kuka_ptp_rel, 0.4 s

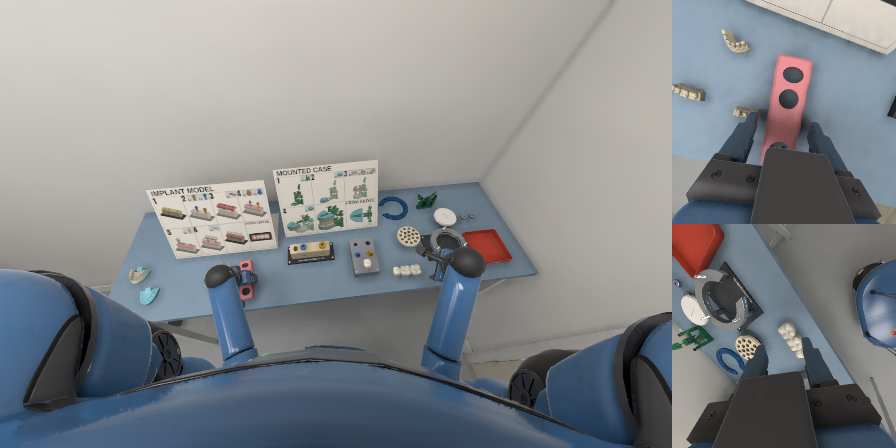R joints 16 -9 128 0 -99 90, 417 -312 1014, 33 -10 -94, -90 26 -34, 50. L joints 31 -14 109 4 -78 -13, 377 373 883, 29 9 -95, 31 -95 0, 72. Torso joints 803. Base. Camera 101 5 1717, 56 4 -83, 6 -100 0

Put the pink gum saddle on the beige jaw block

R: PTP_REL {A1 -0.77, A2 0.29, A3 -0.24, A4 -0.45, A5 -0.18, A6 0.59}
L: PTP_REL {A1 -0.14, A2 1.24, A3 -3.71, A4 -0.08, A5 2.47, A6 0.20}
L: GRIP(32.2)
